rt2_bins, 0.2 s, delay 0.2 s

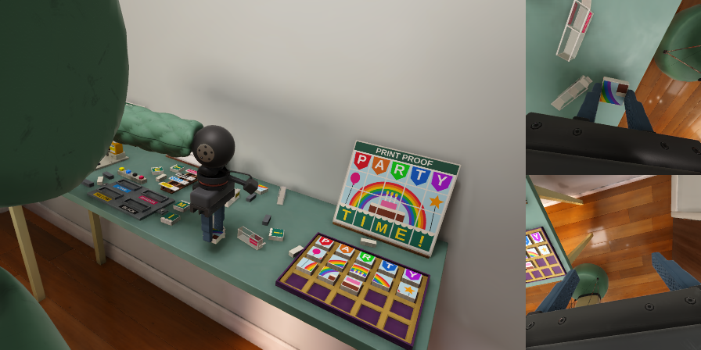R 697 -507 294, 0 0 -100, 0 -100 0, 110. L 574 203 51, 0 -1 -100, -99 -11 0, 35. Base. Camera 56 -213 511, 79 45 -42, 52 -85 7

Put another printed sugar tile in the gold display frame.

0 129 128 127 128 128 128 0 133 100 130 129 129 100 185 128 128 128
